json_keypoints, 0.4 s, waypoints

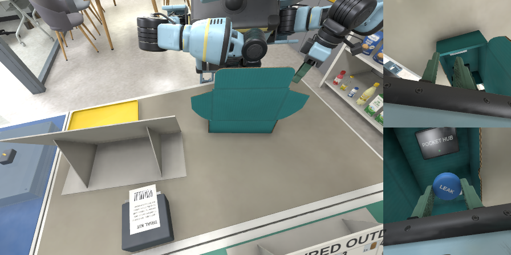R 450 25 100, 0 0 -100, -100 2 0, 48. L 435 200 181, -1 -26 -97, 87 -48 12, 29. Base. Camera 970 -117 587, -62 -8 -78, -4 100 -7
{"right": {"points": [450.1, 25.1, 219.8, 483.9, 24.2, 99.7, 415.8, 25.5, 99.8]}, "left": {"points": [436.6, 230.7, 297.4, 456.4, 188.2, 184.4, 414.3, 211.6, 178.6]}, "base": [0.0, 0.0, 0.000]}

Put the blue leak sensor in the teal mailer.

{"right": {"points": [450.2, 24.7, 151.4, 479.2, 24.1, 31.3, 420.8, 25.1, 31.4]}, "left": {"points": [436.8, 230.8, 297.3, 456.6, 188.3, 184.2, 414.5, 211.7, 178.4]}, "base": [-0.2, 0.1, 0.000]}
